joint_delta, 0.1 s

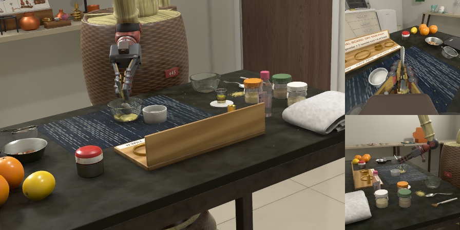R joints 46 32 43 126 0 -82 0, 364 -341 91, 61 -62 -49, -71 -70 0, 7. Torso joints 251. Camera 1656 -1291 540, -71 63 -32, 68 73 -6

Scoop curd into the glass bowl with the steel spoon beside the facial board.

R500513483510500495500493
